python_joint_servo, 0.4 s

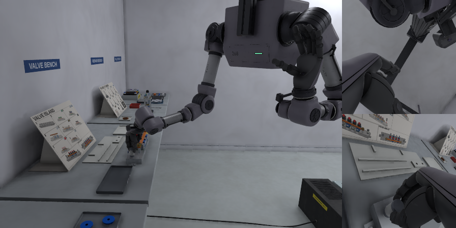R joints 8 0 74 -37 -81 93, 445 -377 72, 0 0 -100, 5 -100 0, 16, tips 14 31 124, 22 64 125, 5 60 125, -12 43 56, -28 40 51. L joints -40 11 137 7 69 5, 244 278 573, 76 -17 62, 61 -13 -78, 96, tips 15 12 123, 26 -105 124, 5 -106 125, -16 -106 122, -40 -102 103. Torso joints 668. Base. Camera 916 700 545, -53 -81 -24, -84 55 1
right.servo_j([0.141, 0.004, 1.288, -0.645, -1.422, 1.615])
right.gripper.move(0.016)
right.move_thumb(0.014, 0.031, 0.124)
right.move_index(0.022, 0.064, 0.125)
right.move_middle(0.005, 0.060, 0.125)
right.move_ring(-0.012, 0.043, 0.056)
right.move_little(-0.028, 0.040, 0.051)
left.servo_j([-0.700, 0.197, 2.399, 0.128, 1.201, 0.080])
left.gripper.move(0.096)
left.move_thumb(0.015, 0.012, 0.123)
left.move_index(0.026, -0.105, 0.124)
left.move_middle(0.005, -0.106, 0.125)
left.move_ring(-0.016, -0.106, 0.122)
left.move_little(-0.040, -0.102, 0.103)
torso.move(0.668)
base.move(0.000, 0.000, 0.000)

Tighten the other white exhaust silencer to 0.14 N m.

right.servo_j([0.441, 0.026, 0.901, -0.429, -1.805, 2.355])
right.gripper.move(0.001)
right.move_thumb(0.017, 0.047, 0.119)
right.move_index(0.021, 0.056, 0.122)
right.move_middle(0.005, 0.054, 0.122)
right.move_little(-0.027, 0.040, 0.051)
left.servo_j([-0.697, 0.194, 2.398, 0.125, 1.200, 0.083])
